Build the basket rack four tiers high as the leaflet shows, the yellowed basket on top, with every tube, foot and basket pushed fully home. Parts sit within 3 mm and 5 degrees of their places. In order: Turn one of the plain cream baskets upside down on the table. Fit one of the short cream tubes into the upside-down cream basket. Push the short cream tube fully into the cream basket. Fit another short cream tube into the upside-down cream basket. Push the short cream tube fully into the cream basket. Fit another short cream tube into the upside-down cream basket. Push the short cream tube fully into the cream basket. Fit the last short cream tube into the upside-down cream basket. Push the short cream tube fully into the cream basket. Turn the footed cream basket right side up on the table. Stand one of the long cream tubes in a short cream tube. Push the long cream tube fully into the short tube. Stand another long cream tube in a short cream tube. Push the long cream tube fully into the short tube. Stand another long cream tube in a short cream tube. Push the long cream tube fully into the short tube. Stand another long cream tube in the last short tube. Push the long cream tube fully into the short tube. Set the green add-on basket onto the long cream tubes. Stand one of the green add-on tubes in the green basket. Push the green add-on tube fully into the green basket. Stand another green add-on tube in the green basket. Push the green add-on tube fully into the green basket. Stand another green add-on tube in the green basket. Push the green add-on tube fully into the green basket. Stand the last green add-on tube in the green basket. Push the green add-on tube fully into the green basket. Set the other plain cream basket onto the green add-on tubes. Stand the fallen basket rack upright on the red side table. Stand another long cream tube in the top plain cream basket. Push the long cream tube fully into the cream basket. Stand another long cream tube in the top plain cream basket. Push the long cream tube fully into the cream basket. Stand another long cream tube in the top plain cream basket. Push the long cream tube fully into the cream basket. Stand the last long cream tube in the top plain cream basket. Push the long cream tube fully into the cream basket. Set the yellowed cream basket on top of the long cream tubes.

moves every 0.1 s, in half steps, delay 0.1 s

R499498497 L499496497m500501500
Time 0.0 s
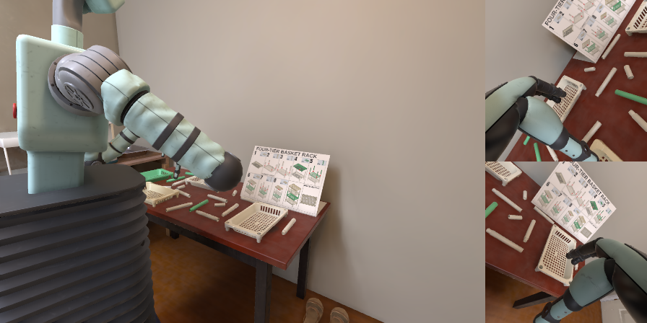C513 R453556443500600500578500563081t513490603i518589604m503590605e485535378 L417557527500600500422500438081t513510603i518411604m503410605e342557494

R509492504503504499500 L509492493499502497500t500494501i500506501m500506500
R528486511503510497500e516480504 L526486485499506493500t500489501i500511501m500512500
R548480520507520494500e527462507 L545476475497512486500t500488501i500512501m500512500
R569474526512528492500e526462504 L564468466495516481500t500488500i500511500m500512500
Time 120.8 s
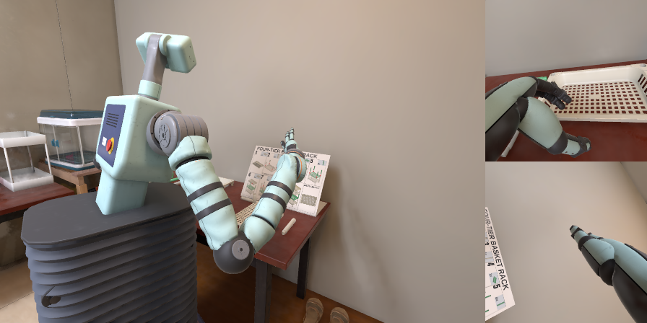C513 R550540460557536574479419555025t547587562i522620582m504629586e492577365 L427602578549587501495504400054t513494604i520427605m506427605e335565524

L450508505498496536500
L448504505498496536500
L449500503498496536500
L449498503498496536500
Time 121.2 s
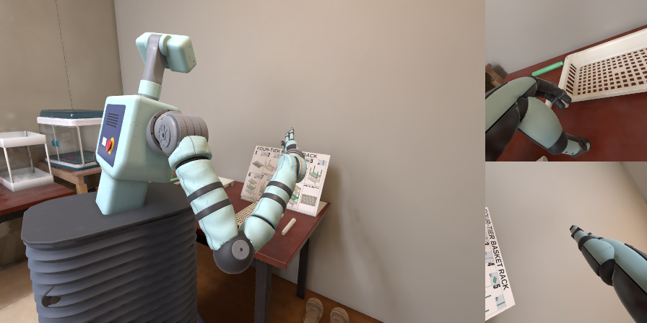C513 R550540460557536574479419555025t547587562i522620582m504629586e492577365 L415605579524597501497502400054t513494604i520427605m506427605e334561528

L448494505500498537500
L448490505500498537500
L449490503499498534500
L454496502500498532500e501482518
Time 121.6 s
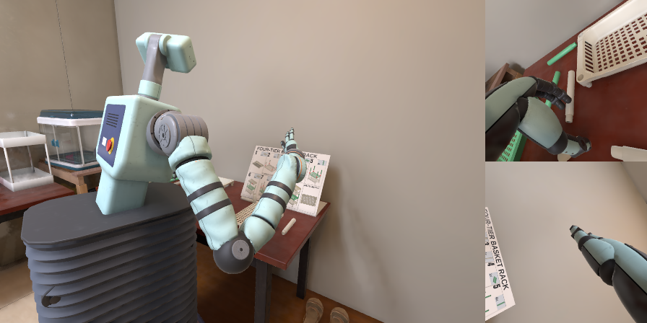C513 R549540460557536574479419555025t547587562i522620582m504629586e492577365 L403604580497600501499501400054t513494604i520427605m506427605e333557531

L462508502500500526500
L473516502501500520500
L485518500499498513500
L492514499
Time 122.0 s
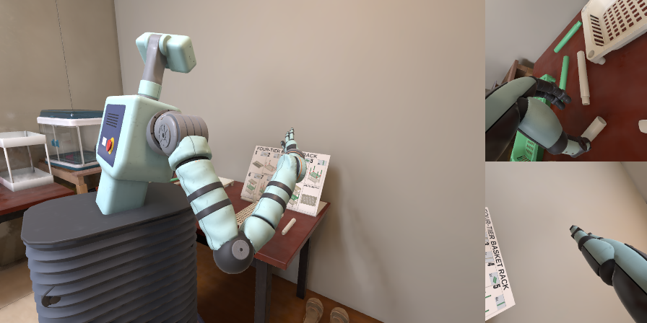C513 R549540460557536574479419555025t547587562i522620582m504629586e492577365 L394606581477597500499500400054t513494604i520427605m506427605e333554533

L496506498501500503500
L498500499
hold
hold
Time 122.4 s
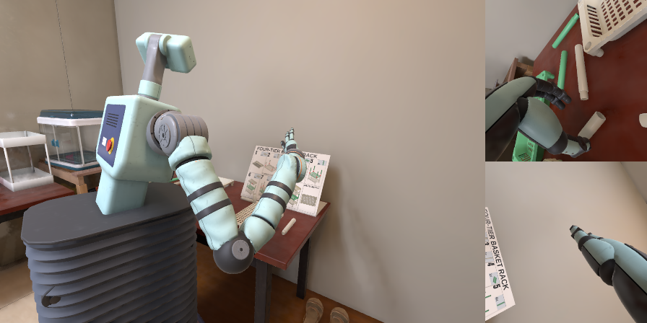C513 R549540460557536574479419555025t547587562i522620582m504629586e492577365 L393608581474597500500500400054t513494604i520427605m506427605e333555533

L501508498t500493500i500505500m500505500
L501522498
L501528498t500494500i500505500m500505500
L501530498499502497500t500495500i500505500m500505500
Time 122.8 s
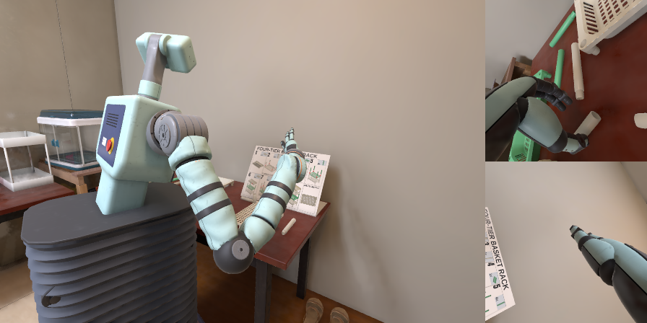C513 R549540460557536574479419555025t547587562i522620582m504629586e492577365 L393612581474597500500500400045t513489604i520432605m506431605e334556533

L499528497i500505500m500505500
L499522497t500497500i500505500m500505500
L501512498t500496500i500505500m500505500
L500506500i500505500m500505500
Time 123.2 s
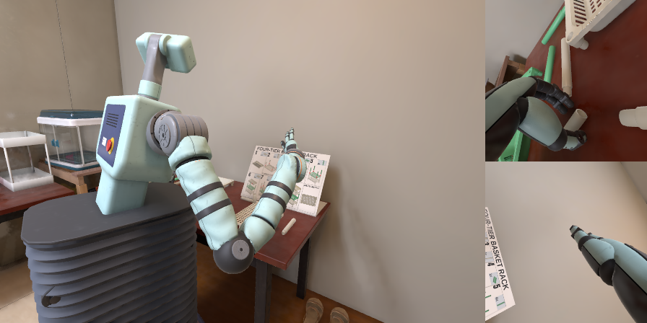C513 R549540460557536574479419555025t547587562i522620582m504629586e492577365 L393618581475597500499500400035t513485604i520437605m505437605e335558532

L498502499t500497500i500505500m500505500
Lt500497500i500505500m500505500
Lt500497500i500506500m500505500
Lt500497500i500506500m500505500
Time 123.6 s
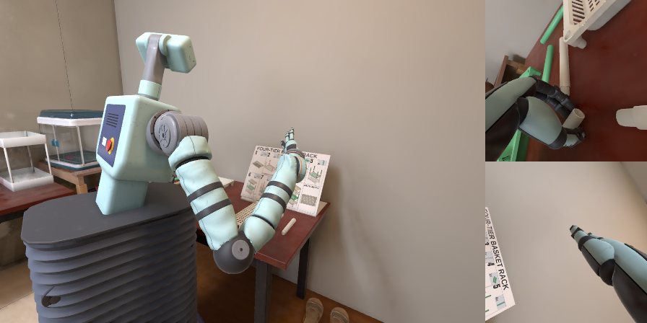C513 R549540460557536574479419555025t547587562i522620582m504629586e492577365 L393619581475597500499500400025t513481604i520443606m505443605e335559532

Lt500496500i500506500m500505500
Li500506500m500505500
Lt500496500i500506500m500505500
Lt500496500i500507499m500505500
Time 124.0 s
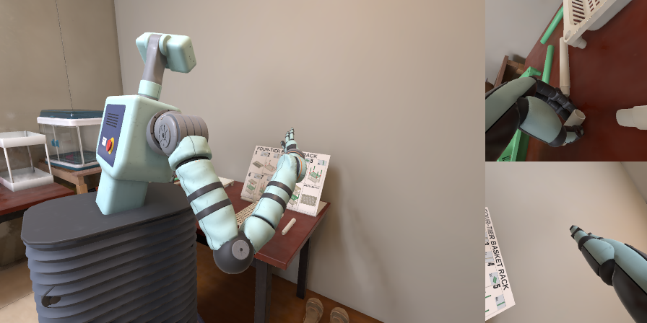C513 R550540460557536574479419555025t547587562i522620582m504629586e492577365 L393619581475597500499500400015t513478604i520449606m505449605e335559532

L498492499t500499500i499503499m500501500
L498482499t500493498i499504498m500502498
L500468500t501487496i498505498m499504497
L501458498t501488497e496486509
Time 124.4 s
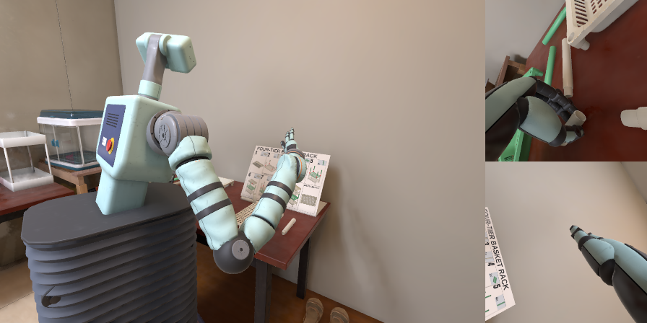C513 R550540460557536574479419555025t547587562i522620582m504629586e492577365 L393616581475597500499500400013t513477604i520452605m506451605e335558532

L499456497i499506498m500505498e496484509
L498460499
L498476499
L498490499
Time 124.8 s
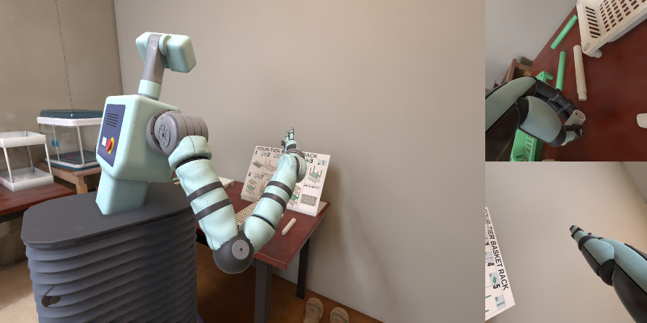C513 R549540460557535574479419555025t547587562i522620582m504629586e491577365 L393608581475597500499500400012t513476604i520452606m506451605e333555533

hold
hold
L519500495500500496500
L541502489496502488500
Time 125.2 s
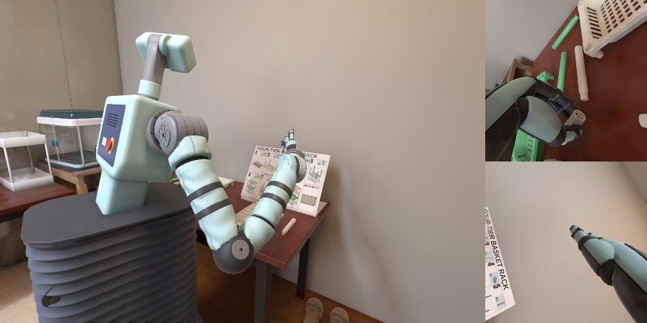C513 R549540460557536574479419555025t547587562i522620582m504629586e491577365 L394608581475597500499500400012t513476604i521452606m506451605e333555533

L563502483493504480500
L583502478493504475500t502489497
L591500475492506473500t502488497m499505498
L589496474492508473500t502487497i498507498m499506498e539528510
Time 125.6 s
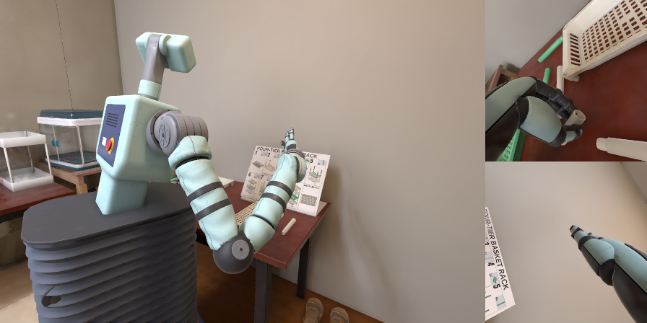C513 R550540460557536574479419555025t547587562i522620582m504629586e491577365 L410609577491599496496495400012t513476604i521452606m506451605e339561534

L587492473492508473500t502485496e541524510
L588488471492508473500i498508497m499507497e543528505
L588482471494508474500e546526504
L587480469493508475500e548524505
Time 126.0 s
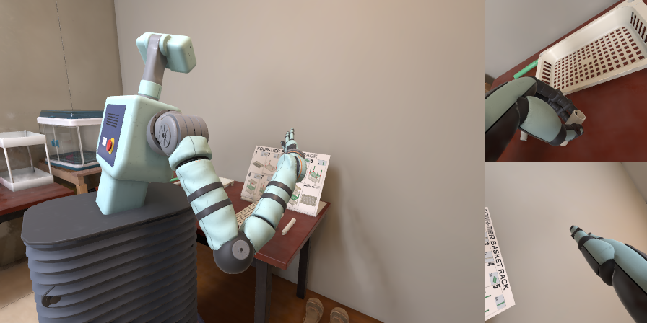C513 R550540460557536574479419555025t547587562i522620582m504629586e492577365 L430608571510599490489491401012t513476604i520451606m505451605e349568536

L585476466493508475500e548524505
L584474465493510475500
L582470465493510475500
L581466462493510475500
